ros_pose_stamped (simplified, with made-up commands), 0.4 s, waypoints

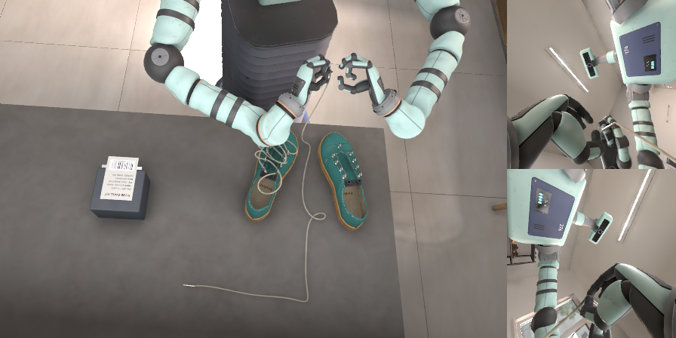R 412 -6 266, -24 96 -13, -49 0 87, 0, tips 15 32 90, 16 44 92, 6 37 56. L 438 -4 283, -40 -91 -13, 49 -9 -87, 7, tips 15 -25 90, 15 -54 92, 5 -36 62. Base. Camera 917 -356 1014, -36 14 -92, 23 97 6
right_pose: {position: {x: 0.4121, y: -0.0064, z: 0.2660}, orientation: {x: -0.271, y: 0.701, z: 0.654, w: 0.084}}
right_gripper: {position: 0.0000}
right_thumb: {thumb_x: 0.0146, thumb_y: 0.0319, thumb_z: 0.0904}
right_index: {index_x: 0.0158, index_y: 0.0435, index_z: 0.0921}
right_middle: {middle_x: 0.0057, middle_y: 0.0368, middle_z: 0.0562}
left_pose: {position: {x: 0.4380, y: -0.0035, z: 0.2831}, orientation: {x: 0.332, y: 0.674, z: -0.659, w: 0.031}}
left_gripper: {position: 0.0070}
left_thumb: {thumb_x: 0.0148, thumb_y: -0.0252, thumb_z: 0.0900}
left_index: {index_x: 0.0146, index_y: -0.0535, index_z: 0.0918}
left_middle: {middle_x: 0.0053, middle_y: -0.0361, middle_z: 0.0619}
base: {forward: 0.0000, left: 0.0000, turn_left: 0.000}

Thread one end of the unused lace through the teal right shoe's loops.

right_thumb: {thumb_x: 0.0147, thumb_y: 0.0348, thumb_z: 0.0888}
right_index: {index_x: 0.0166, index_y: 0.0397, index_z: 0.0899}
right_middle: {middle_x: 0.0056, middle_y: 0.0368, middle_z: 0.0559}
left_pose: {position: {x: 0.4336, y: -0.0065, z: 0.2814}, orientation: {x: 0.337, y: 0.672, z: -0.658, w: 0.044}}
left_gripper: {position: 0.0069}
left_index: {index_x: 0.0144, index_y: -0.0534, index_z: 0.0916}
left_middle: {middle_x: 0.0052, middle_y: -0.0362, middle_z: 0.0614}
